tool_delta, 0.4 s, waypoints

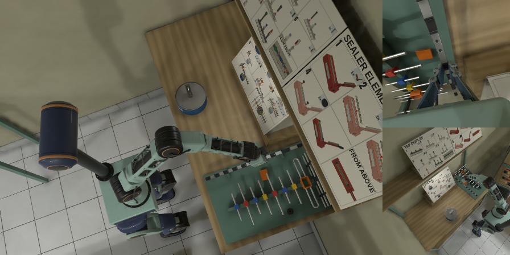R 154 1688 397, 33 94 11, -32 1 95, 14. Base. Camera 1782, -11 94 31, 99 11 0

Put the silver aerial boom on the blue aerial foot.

R571502355490500472486 B500500500
